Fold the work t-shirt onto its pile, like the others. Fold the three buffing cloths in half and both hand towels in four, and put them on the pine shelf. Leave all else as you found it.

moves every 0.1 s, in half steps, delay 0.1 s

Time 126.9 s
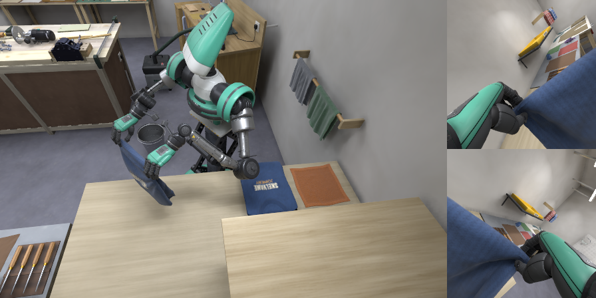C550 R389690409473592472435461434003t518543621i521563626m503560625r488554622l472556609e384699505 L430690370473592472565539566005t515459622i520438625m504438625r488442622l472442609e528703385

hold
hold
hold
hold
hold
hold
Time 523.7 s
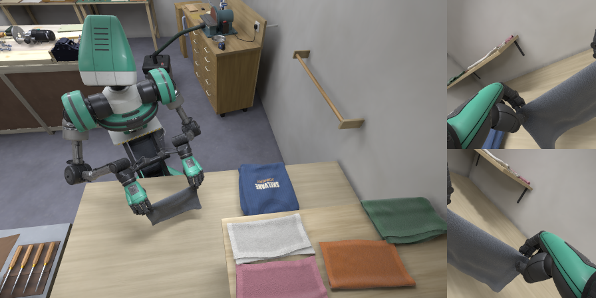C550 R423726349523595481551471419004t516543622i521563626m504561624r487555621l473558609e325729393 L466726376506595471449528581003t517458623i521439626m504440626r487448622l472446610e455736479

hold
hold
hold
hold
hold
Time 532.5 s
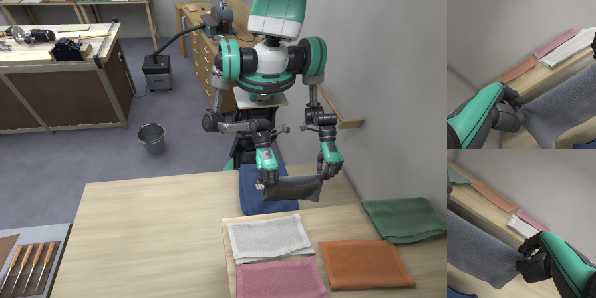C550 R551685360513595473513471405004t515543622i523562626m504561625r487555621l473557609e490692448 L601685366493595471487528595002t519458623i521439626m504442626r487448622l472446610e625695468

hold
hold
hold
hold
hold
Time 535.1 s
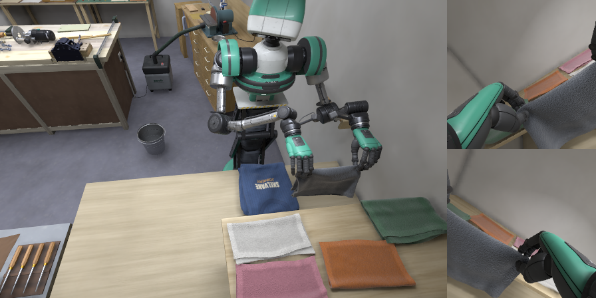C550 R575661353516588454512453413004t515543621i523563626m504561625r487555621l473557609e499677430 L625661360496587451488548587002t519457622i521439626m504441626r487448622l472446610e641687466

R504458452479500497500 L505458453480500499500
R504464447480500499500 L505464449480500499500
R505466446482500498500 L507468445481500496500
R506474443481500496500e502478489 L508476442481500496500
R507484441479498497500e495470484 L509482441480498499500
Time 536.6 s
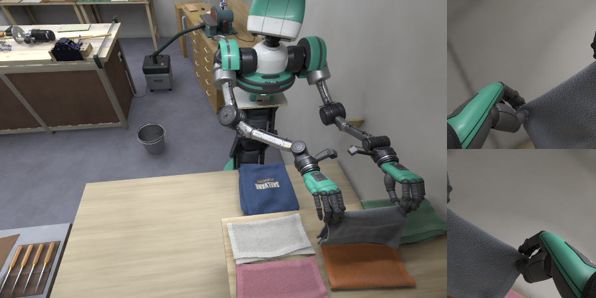C550 R582650307520563425508422438003t516544621i523563626m504561625r487555621l473557609e512657420 L631650314500562422492578562001t519456622i522438626m504441626r487448622l472446610e634671445

hold
hold
hold
hold
hold
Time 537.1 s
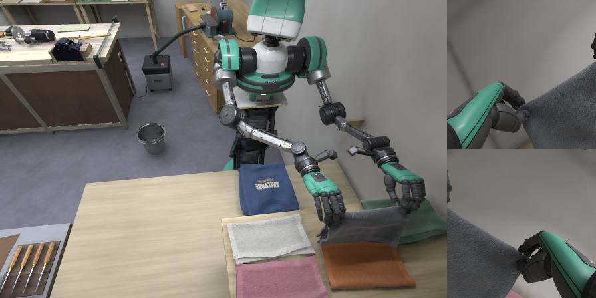C550 R582650307520562424508422438003t516544621i523563626m504561625r487555621l473557609e512657420 L631650314500562421492578562001t519456622i522438626m504441626r487448622l472446610e633671445

R498498501
hold
hold
hold
hold
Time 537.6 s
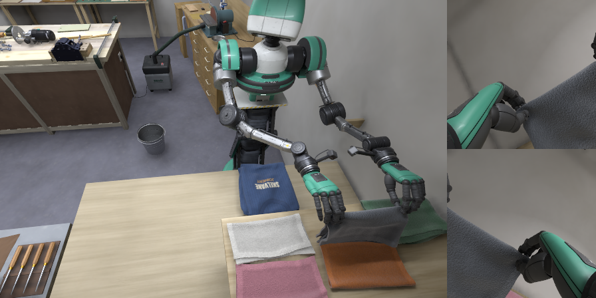C550 R582650307520562424508422438003t516544621i523563626m504561625r487555621l473557609e512657420 L631650314500562421492578562001t519456622i522438626m504441626r487448622l472446610e633671445

hold
hold
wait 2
R498500494 L502500492
R499504484 L503502483
R502506475497500499500 L504506476497500499500
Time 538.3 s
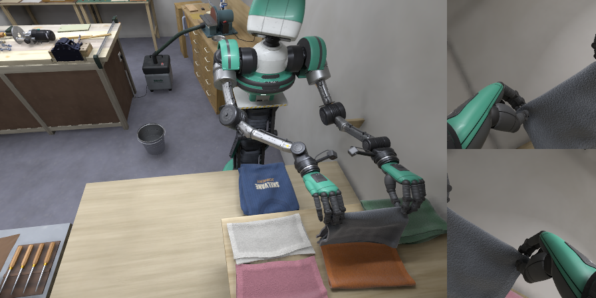C550 R581650306520562424508422438003t516544621i523563626m504561625r487555621l473557609e513657420 L632650313500562421492578562001t519456622i522438626m504441626r487448622l472446610e633670444

R502508467494500499500 L505508468496498501500
R504512466494500499500e531466496 L506512465496498501500
R502514470494500499500e531464496 L504514469494500499500
R499518484e518478498 L502520484494500499500
R500524500496500498500 L500524500t499478489
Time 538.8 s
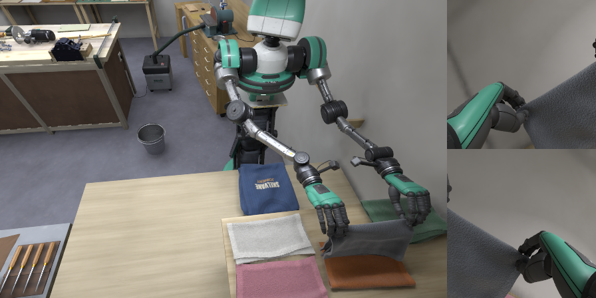C550 R582653298520559422508420441003t516544621i523563626m504561625r487555621l473557609e520649419 L632653305500559420492580559001t520456622i522438627m504441626r487448622l472446610e631664440

R497522517 L499524517
R494518528498500501500e458536501 L497516528
R493516533e454536504 L496516534
R494518535e460534505 L494516535
R495520532 L496518531
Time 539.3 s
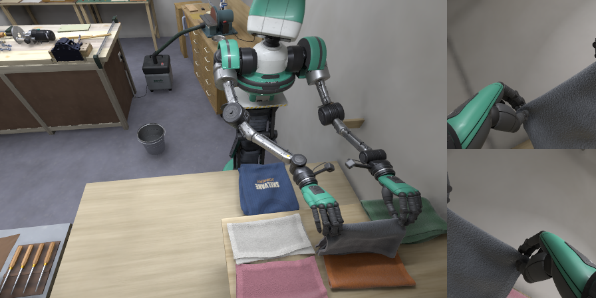C550 R582659302520558421508419442003t516544621i523563626m504561625r487555621l473557609e514655419 L632659309500558419492581558001t519456622i522438627m504441626r487448622l472446610e631671444

R497524528503500501500 L497524528
R496526524 L498528525503500501500
R497526521503500501500 L498528523
R498524518 L497522517502500499500
R499516513502500499500 L498516511502500499500
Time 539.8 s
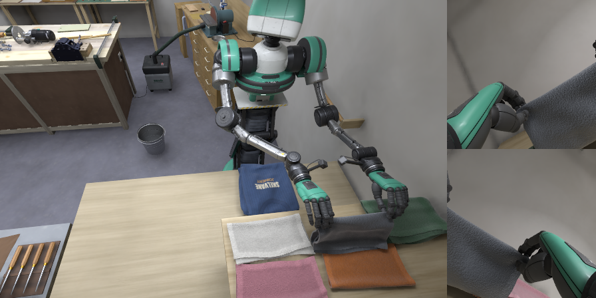C550 R581666310520559422508420441003t516544621i523563626m504561625r487555621l473557609e508663421 L631666317500559420492580559001t519456622i522438626m504441626r487448622l472446610e631680451

L499508506
R498500501
hold
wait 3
L499498503
hold
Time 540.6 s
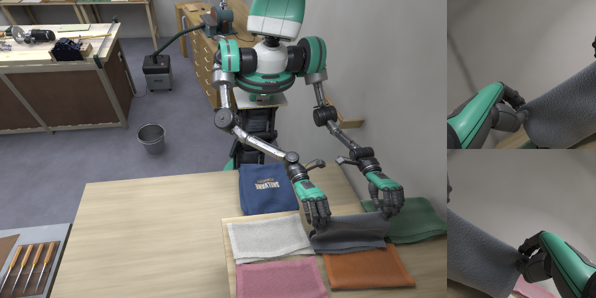C550 R581668311520560423508420440003t516544621i523563626m504561625r487555621l473557609e507664422 L631668318501560420492580560001t519456622i522438626m504441626r487448622l472446610e631681452

hold
L500498500
hold
L498498501
R495500503 L495500503 B501502500
R489500509 L490500507 B504504500
R486500512 L488500510 B506506500
R485500510 L486502512 B507508500
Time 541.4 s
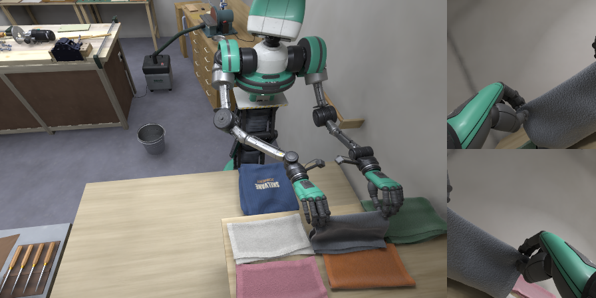C550 R580668312520560422507420440003t516544621i523563626m504561625r487555621l473557609e506665422 L630667318501560420492580560001t519456622i522438626m504441626r487448622l472446610e631682452

R482500509 L483502511 B508510500
R483498514 L482500512 B508509500
R484500513 L484500513 B507508500
R485500510 L486496512500500500500 B505506500
R490498507 L490496507 B503504500
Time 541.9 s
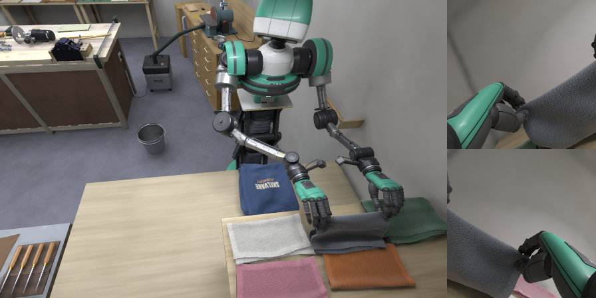C550 R581668311520560423508420440003t516544621i523563626m504561625r487555621l473557609e505668420 L631668318501560420492580560001t519456622i522438626m504441626r487448622l472446610e632685451

L495498503
hold
hold
hold
hold
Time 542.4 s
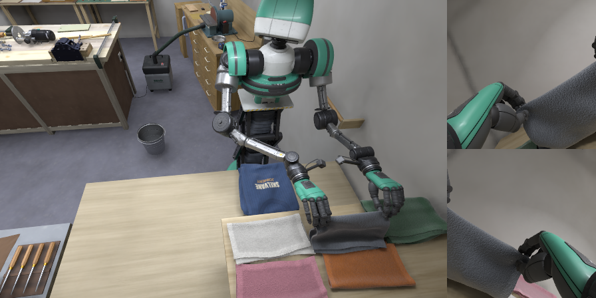C550 R581668312520560423507420440003t516544621i523563626m504561625r487555621l473557609e505668419 L631668318501560420492580560001t519456622i522438626m504441626r487448622l472446610e633686451

R501488497 L501488497
R502474492497500499500 L500476493497500499500e511488491
R502462484494500499500 L501464487494500499500e520478482
R503454479494500499500 L504454481494500499500e523470477
R502452475494500499500 L506454472494500499500e520464472
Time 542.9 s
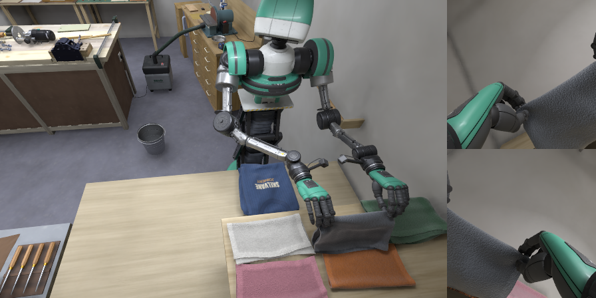C550 R581662309520558421507419442003t516544621i523563626m504561625r487555621l473557609e506666418 L631662316501558419492581558001t519456622i522438627m504441626r487448622l472446610e635683449

R502456470493500500500 L505458468493502500500
R505460468493502500500 L506462462493502500500
R504466466492504498500 L506464458492504498500
R504474462492504498500 L506472455490504499500
R504484459492504498500 L509484451490504499500
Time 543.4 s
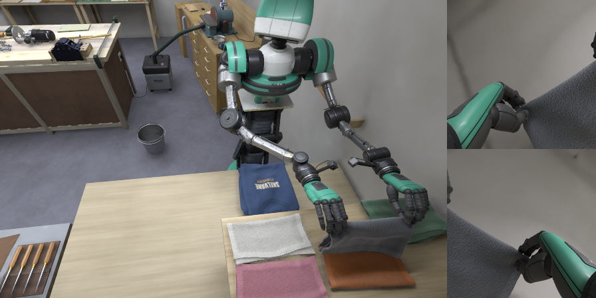C550 R582651300519553417506415447003t516544621i523563626m504561625r487555621l473557609e513659415 L632651305499553415495585553001t520456622i522438627m504441626r487448622l472446610e638672440

R505496456493504500500 L507498448493504500500
R508510457493504500500 L507506448494504499500
R510516465494504499500 L504510459496504501500
R506510480 L507508474496502501500
R498498494497502499500 L505504489
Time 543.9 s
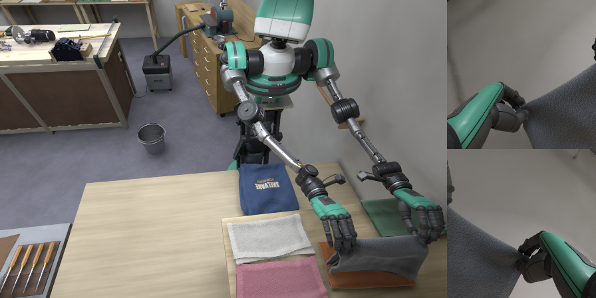C550 R585652288517548414504413451003t516544621i523563626m504562625r487555621l473557609e530647415 L634652292496549413497587549001t520456622i522438627m504441626r487448622l472446610e636655431

R496496501
R496498501
hold
L502500499
hold
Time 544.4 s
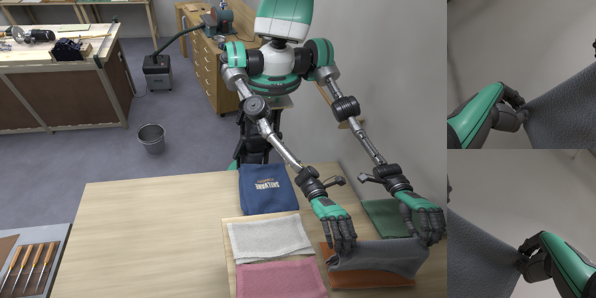C550 R584652288517548414503412452003t516544621i523563626m504562625r487555621l473557609e536642416 L634652292496548412497588548001t520455622i522438627m504441626r487448622l472446610e635651429

hold
hold
hold
hold
hold
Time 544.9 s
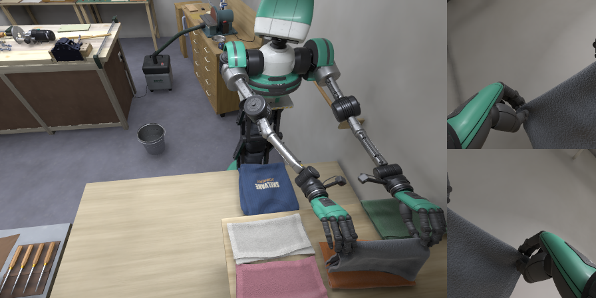C550 R584652288516548414503412452003t516544621i523563626m504562625r487555621l473557609e536642416 L634652291496548412497588548001t520455622i522438627m504441626r487448622l472446610e634650429

hold
hold
R501506502 L501506502
R499512503 L501512504
R499518506e481518496 L500520507
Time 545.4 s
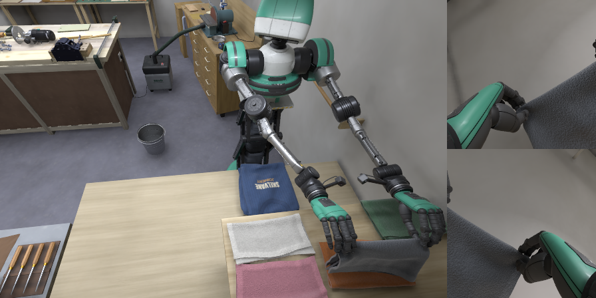C550 R584653288517548414503412452003t516544621i523563626m504562625r487555621l473557609e537642416 L634653292496548412497588548001t520455622i522438627m504441626r487448622l472446610e634651429

R498524508e464526493 L499524510
R497530514501500502500 L497526514
R498524518 L498524518500498500500
R497518521 L496518524
R496514524 L496514527
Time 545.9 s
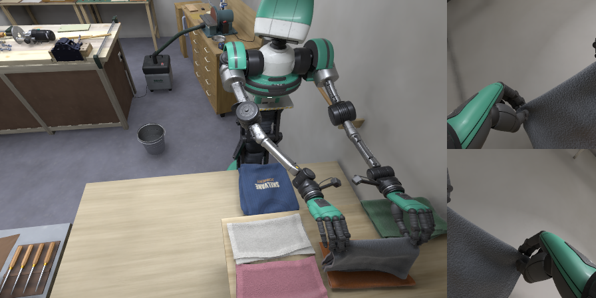C550 R584660291516548414504412452003t516544621i523563626m504562625r487555621l473557609e528649414 L634660295497548412496587548001t520455622i522438627m504441626r487448622l472446610e635659432

R496508527500498500500 L498510530500498500500
R496504527 L496506531
R495502525503496501500 L494502530502498499500
R495502525 L495502529504498499500
R496502527503498501500 L495502529503498501500
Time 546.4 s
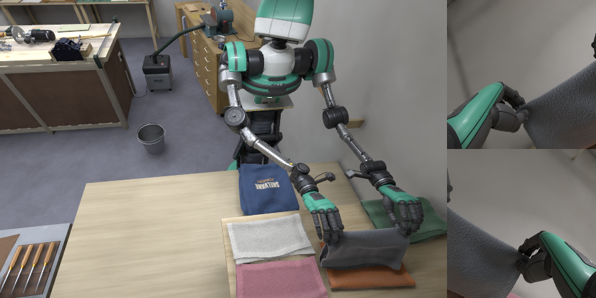C550 R583662298517549415505413451003t516544621i523563626m504562625r487555621l473557609e516656414 L633662303498549413495587549001t520455622i522438627m504441626r487448622l472446610e635672439

R496500527504498499500 L496502531503496501500
R498502525504496499500 L496502531
R498504525503496501500 L496502531503498501500
R495504525503498501500 L495504529503498501500
R495506525503498501500 L494506528503498501500
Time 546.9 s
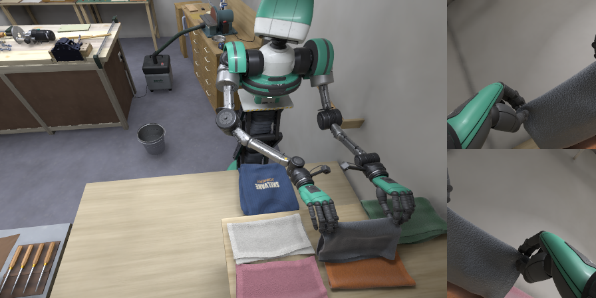C550 R582663305519552417506415448003t516544621i523563626m504561625r487555621l473557609e508660415 L632663311500552415494585552001t520456622i522438627m504441626r487448622l472446610e634680445

R496504519 L496506524503498501500
R497504514502498499500 L498504518502498499500
R500502507
hold
hold
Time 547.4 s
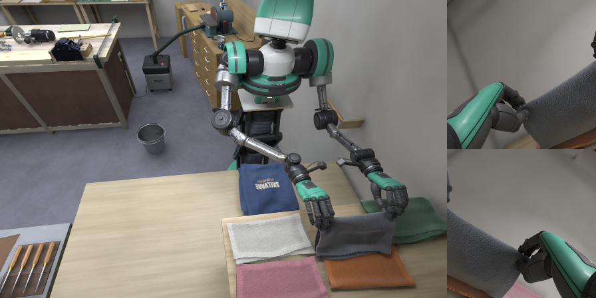C550 R581664309520554418507416447003t516544621i523563626m504561625r487555621l473557609e503662416 L631664316502554416493584553001t520456622i522438627m504441626r487448622l472446610e632685449

L500500500
hold
R501498502
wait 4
R498502508501500502500 L500502507501500502500
R498508516503500501500 L497508514503500501500
R497514521504500499500 L497514521504500499500
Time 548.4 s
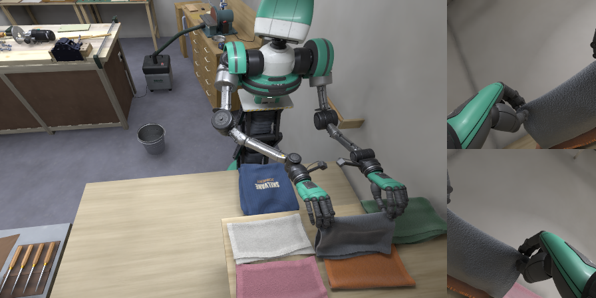C550 R581665310520554418507416446003t516544621i523563626m504561625r487555621l473557609e503662416 L631665316501554416493584554001t520456622i522438627m504441626r487448622l472446610e632685450

R495518525506500501500 L498520525506500501500
R496524527506498501500 L496522527506500501500
R495526525506498501500 L496524524506500501500
R495526522506500501500 L498526523506500501500
R498528523506500501500 L497528521506500501500e513512523
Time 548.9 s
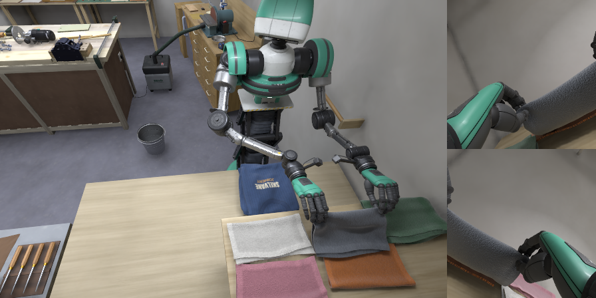C550 R580670316520558421508419442003t516544621i523563626m504561625r487555621l473557609e499665419 L630670323501558419492581558001t520456622i522438627m504441626r487448622l472446610e632690455

R497528521504500499500 L497528521506500501500e520510523
R496528519506500501500 L499528520506500501500e521508522
R498528518506500501500 L498530518506500501500e520506520
R498530518506500501500 L497530517506500501500e520506520
R499532517506500501500 L497530517506500501500
